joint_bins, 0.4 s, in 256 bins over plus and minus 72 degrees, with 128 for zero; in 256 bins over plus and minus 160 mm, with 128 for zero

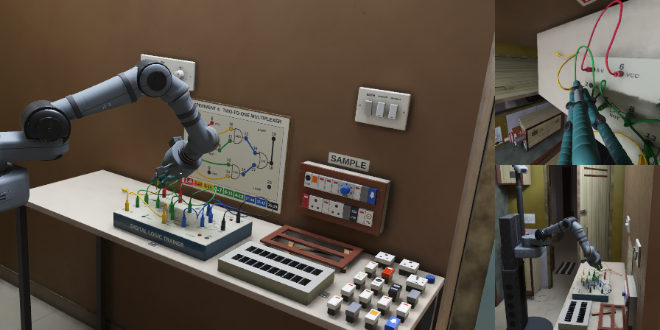R joints 33 -1 60 86 35 75 -133, 626 -98 121, 25 72 -65, 70 -60 -40, 15. Torso joints 773. Base. Camera -688 -1132 682, 84 46 -28, 49 -87 7

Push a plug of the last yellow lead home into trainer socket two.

128 128 134 125 130 126 126 0 128 128 128 128
